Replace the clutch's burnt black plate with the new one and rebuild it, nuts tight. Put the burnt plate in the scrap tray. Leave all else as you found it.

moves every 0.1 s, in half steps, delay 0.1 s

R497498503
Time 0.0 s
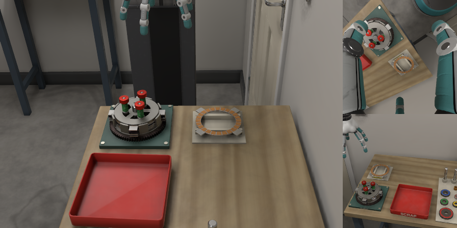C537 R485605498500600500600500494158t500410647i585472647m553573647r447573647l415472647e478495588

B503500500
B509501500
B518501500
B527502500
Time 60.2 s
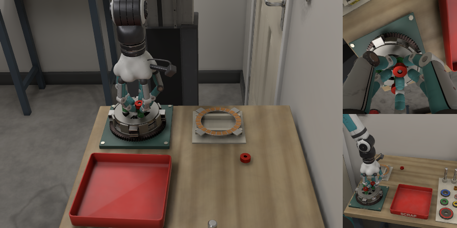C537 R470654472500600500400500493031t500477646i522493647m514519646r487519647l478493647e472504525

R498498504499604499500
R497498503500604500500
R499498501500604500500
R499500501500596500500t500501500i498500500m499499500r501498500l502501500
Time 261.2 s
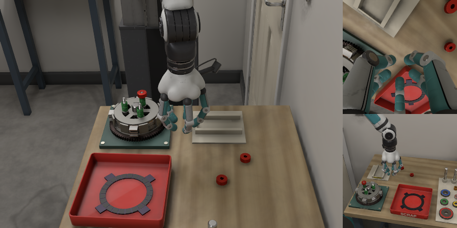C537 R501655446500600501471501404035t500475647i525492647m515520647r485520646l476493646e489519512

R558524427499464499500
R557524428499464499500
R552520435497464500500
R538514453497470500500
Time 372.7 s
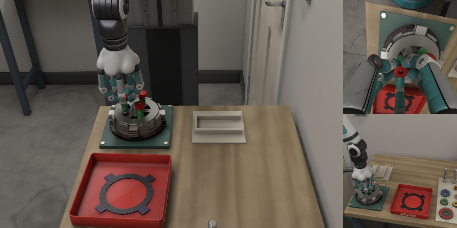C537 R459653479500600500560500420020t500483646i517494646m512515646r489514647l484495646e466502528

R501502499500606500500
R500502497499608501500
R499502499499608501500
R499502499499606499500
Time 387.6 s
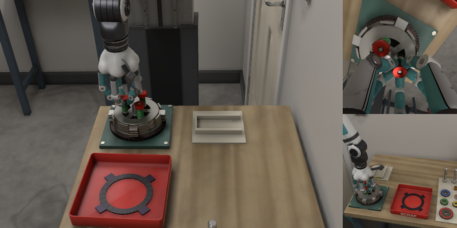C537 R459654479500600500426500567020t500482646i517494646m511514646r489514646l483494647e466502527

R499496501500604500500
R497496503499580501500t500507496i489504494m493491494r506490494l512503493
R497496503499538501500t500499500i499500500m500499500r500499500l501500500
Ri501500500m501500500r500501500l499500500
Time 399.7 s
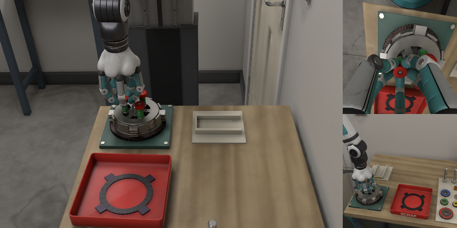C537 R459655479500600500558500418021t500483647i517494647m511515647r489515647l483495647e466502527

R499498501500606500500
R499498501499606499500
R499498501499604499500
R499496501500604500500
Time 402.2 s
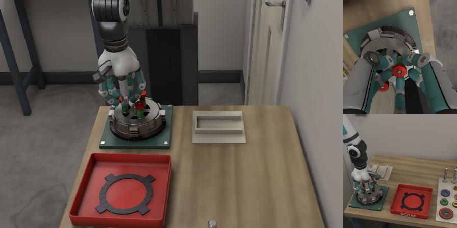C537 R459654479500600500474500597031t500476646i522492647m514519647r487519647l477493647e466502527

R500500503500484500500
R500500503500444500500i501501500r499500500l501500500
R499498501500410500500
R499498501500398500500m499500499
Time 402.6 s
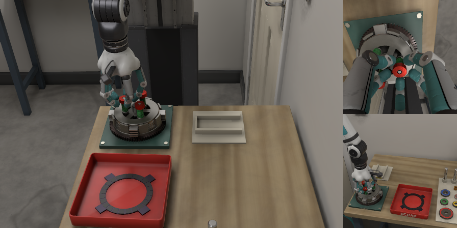C537 R459654479500600500440500580034t500475646i523492646m515520647r485520646l478492646e466502527

R500500503500396500500
R500500503500396500500l498501501
R499498501500396500500
R499498501499396499500
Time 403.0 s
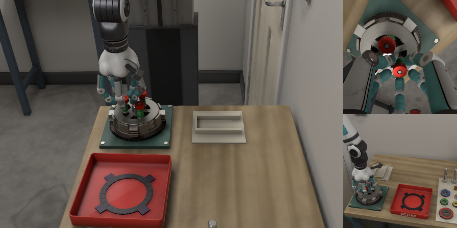C537 R459655479500600500401500513034t500475646i523493646m514520646r485520646l477492647e466502527

R499498501499396499500
R499498501500396500500
R499498501500398500500i499500500l502500499
R500498503500432500500t500504500i496501500m498497500r503497500l505501499
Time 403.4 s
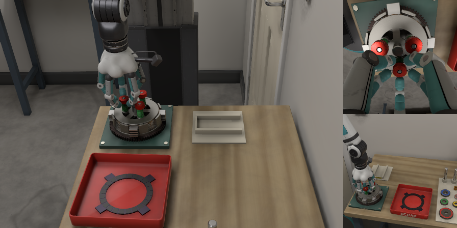C537 R459654479500600500416500446034t500475646i523494646m514520646r485520646l476493647e466502527

R500500503500474500500i496500501r503496500l505502500
Rt500505500m498496500l504502500
Rt500505500i495501500m498496500r503496500l504502500
Ri494501500m498496500r503496500l505501500
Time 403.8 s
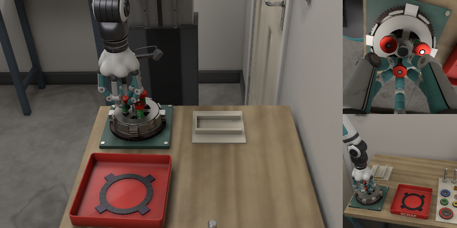C537 R459655479500600500429500430025t500480647i519494647m512516646r488516647l481494647e466502527

Rt500499500i499500500m497496500r503496500l501500500
Rt500503498i495501497m498497498r502496497l505501497
Rt500508496i489503493m494493495r506492494l511503494
R500500503500504500500t500513494i483506490m491488491r509488491l516505490
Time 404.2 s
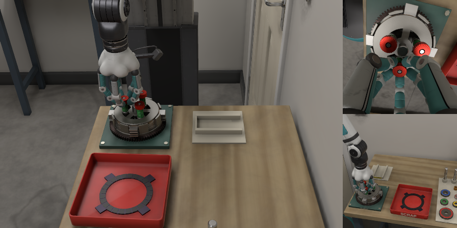C537 R459655479500600500429500430022t500480647i518494647m511515647r489515647l482494647e466502527

R500498503500536500500t500519490i475508484m486481485r514481485l525508484
R497498503500576500500t500523486i469510478m483476479r518475479l531509478
R499496501500598500500t500522486m481477479r516474478l531507478
R499496501500604500500i471513477r513473479l531502479
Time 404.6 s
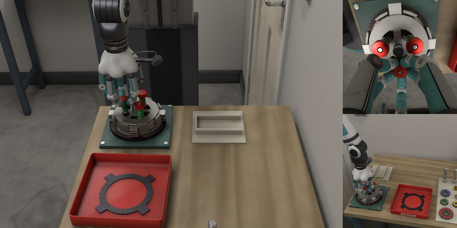C537 R459655479500600501404500471020t500482646i515490646m515510645r495517645l483501645e466503527

R499496501499604501500i473517478m476482480r509471480l531497479
R497494503499604501500i477521479m474486481r505469480l533492479
R497494503500582500500i478523480m472488482r503468481l532488480
R497494503500540500500i478525479m471489481r503467480l533487479
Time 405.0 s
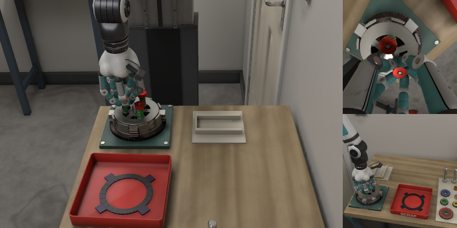C537 R459655479500600500409500541019t500483646i512488645m516507644r497518645l483503645e466503527

Ri479526479m470489481l533486478
Ri479527479m470489481r503467479l534488478
hold
R498496504500526500500
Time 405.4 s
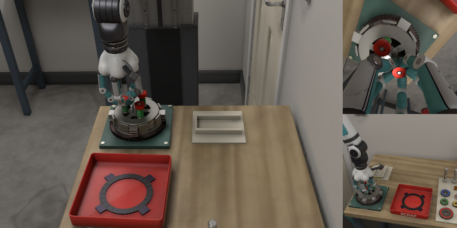C537 R459655479500600500411500545019t500483646i513490645m513510645r492516646l482495646e466503527

R498496507500568500500t501521486i480524480r509467477l527511479
R502496511500576500500t500520487i484505489m481485483r512468477l522525481
R506498510500544500500t500521486i481493488m493482488r513469477l519527482
Rm496481489
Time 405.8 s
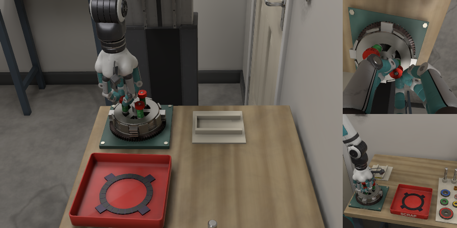C537 R457654478500600499435500576019t500483646i507510639m499516642r488516646l491481643e466502527

Ri483494489m496480489r513468476
Ri481494488m497480489r514469476
R508500509501520499500t500512493i489498494m497490495r510482489l514514491
R508500509501562499500t500501499i499500499m500499499r501498499l502501499
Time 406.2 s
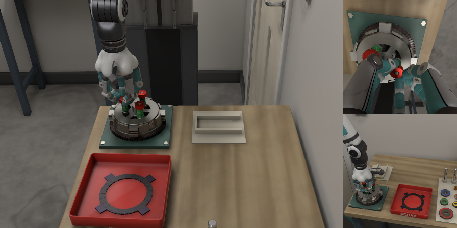C537 R458654478500600499439500579020t500483646i508510639m499516643r488516646l490482643e466502527

R508500509501580499500t500499500i500500499m499500500r499500500l501500500
R508500506500560500500i499500499m499500499l501500499
R504502504500534500500t500500499i498499499r499500500l501500499
Rt500500499m500499499l501501499
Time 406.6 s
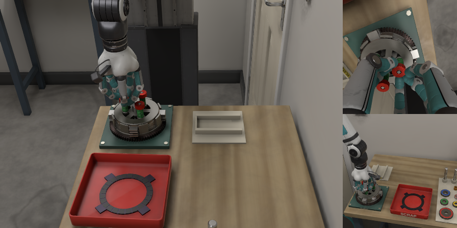C537 R459654479500600500483500598024t500481646i513511640m501519644r486517647l487480644e466502527

Rt500497500i500497499m502501499r498504500l498500499
R503500503t500496501i508490503m507503501l494504501
Rt500495501i511482505m511503502l492509502
Ri513481506m512501502l492510502
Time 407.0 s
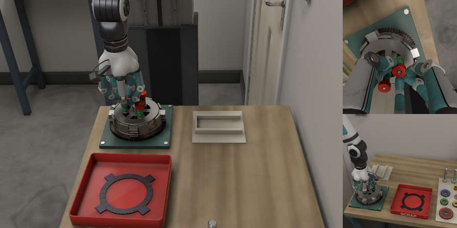C537 R459654479500600500484500599030t500478646i517507641m505521644r485520647l484481645e466502527

Ri511485505m508500502l494508502
Ri503494503
Ri499500501
Rl499501500
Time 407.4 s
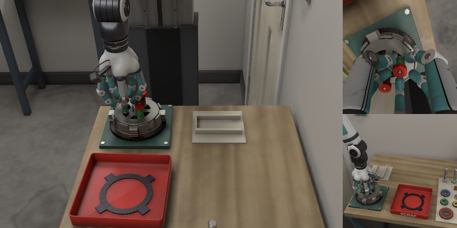C537 R459655479500600500484500599035t500475647i527490647m515521646r484521647l477491647e466502527

R499498501500502500500
Rm500499500
hold
Ri499500500
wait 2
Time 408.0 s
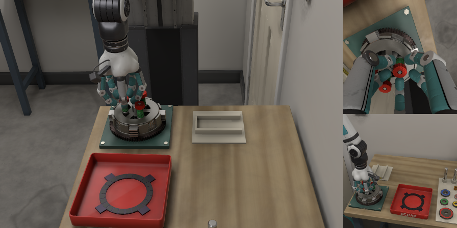C537 R459655479500600500484500599035t500475647i525492647m515521646r484521647l476492647e466502527

R500486503
R498474504
R497470503
R499472501500498500500t500498500i501500500m501501500r500501500l499500500
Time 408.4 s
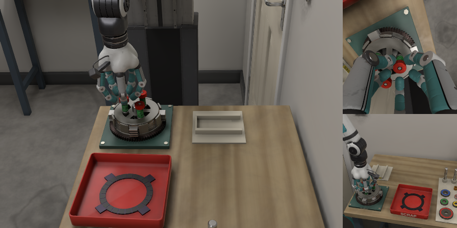C537 R459651479500600500484500599035t500475647i524492647m515521646r484521647l476492647e467501529

R499466501500490500500t500495500i504499500m503504500r498504500l495499500
R497456503500480500500t500492500i508498500m505507500r496507500l492498500
R493436507500472500500t500490500i510497500m506509500r494509500l490497500
R484422515500466500500t500489500i511496500m507509500r493509500l489497500
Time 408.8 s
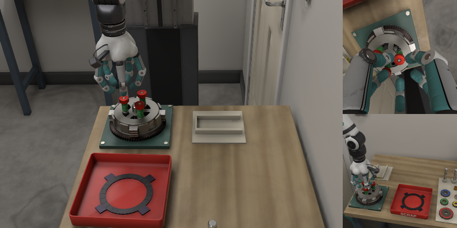C537 R458640479500600500471500596049t500467647i530490647m519526646r481526647l470490647e468495538

R467426529500462500500t500489500i512496500m507510500r493510500l488496500
R452438540501462499500t500489500i512496500m507510500r493510500l488496500
R442450546501462499500t500488500i512496500m507510500r493510500l488496500
R437458550500462500500t500488500i511496500m507510500r493510500l488496500
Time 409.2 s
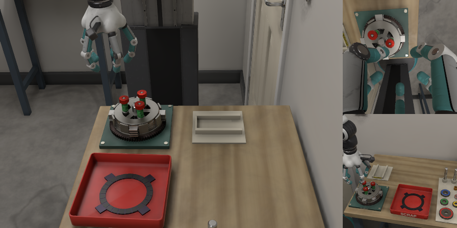C537 R451627486500600500448500585073t500455647i542486647m526536646r474536647l458486647e467489550

R437460553500462500500t500488500i511496500m507510500r493510500l489496500
R439462552501464501500t500489500i512496500m508510500r493510500l489496500
R451470541501468501500t500489500i512496500m508510500r493510500l489496500
R467480529501476501500t500489500i512496500m507510500r493510500l488496500
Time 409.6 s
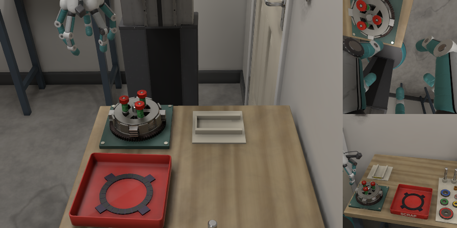C537 R437618498500600500424501565105t500439647i557481647m535549647r465549647l443481647e467485564

R484490515500488500500t500489500i511497500m507509500r493510500l488497500
R494496505500496500500t500488500i511497500m507509500r493509500l488497500
Rt500488499i511497499m507509500r493509499l489497499
Rt500489499i511496499m507510499r493509499l489496499
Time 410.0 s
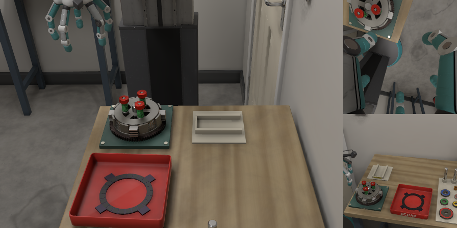C537 R434617500500600500421500561130t500427647i569478647m543559647r458559647l431478647e467484566

Rt500489500i512496500m507510500r493510500l489496500
Rt500489500i512496500m507510500r493510500l489496500
Rt500492500r495507500l492497500
Rl496499500
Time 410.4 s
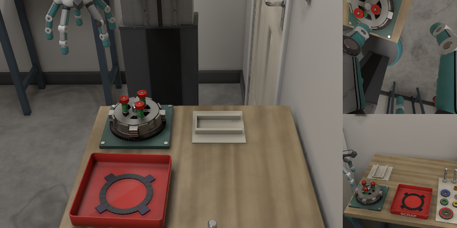C537 R434617499500600500421500561158t500411647i585472647m553572647r448572647l416472647e467484566

hold
hold
hold
hold
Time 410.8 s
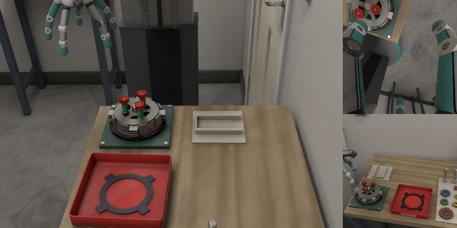C537 R434617499500600500421500561158t500410646i586472647m553573647r447573647l414472647e467484566

hold
hold
hold
hold
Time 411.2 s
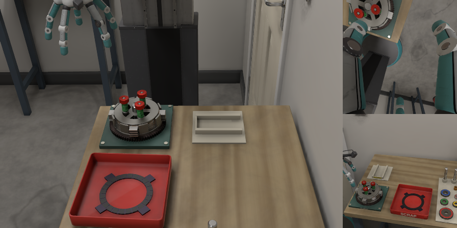C537 R434617499500600500421500561158t500410646i586472647m553573647r447573647l414472647e467484566

done
